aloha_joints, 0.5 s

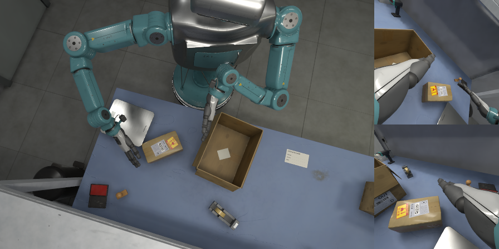R joints 32 85 -29 104 111 -40 25, 517 -358 141, -10 68 -73, 97 -11 -23, 30, tips 55 104 74, 27 143 97, 4 153 102. L joints 70 3 -66 128 14 -95 148, 457 -143 277, 18 -92 -33, -84 -33 44, 29, tips 55 -104 74, 27 -143 97, 5 -153 102. Torso joints 129. Camera 665 -159 1128, -21 1 -98, 7 100 -1
[1.215, 0.053, -1.159, 2.235, 0.248, -1.651, 2.588, 0.30, 0.055, -0.104, 0.074, 0.027, -0.143, 0.097, 0.005, -0.153, 0.102, 0.563, 1.489, -0.507, 1.817, 1.935, -0.693, 0.445, 0.31, 0.055, 0.104, 0.074, 0.027, 0.143, 0.097, 0.004, 0.153, 0.102, 0.129]

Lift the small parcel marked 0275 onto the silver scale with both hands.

[1.014, -0.034, -1.337, 2.074, -0.048, -1.476, 2.779, 0.30, 0.055, -0.104, 0.074, 0.026, -0.143, 0.097, 0.005, -0.153, 0.102, 0.605, 1.366, -0.460, 1.462, 2.299, -1.112, 0.251, 0.31, 0.056, 0.103, 0.075, 0.027, 0.144, 0.096, 0.004, 0.153, 0.102, 0.129]
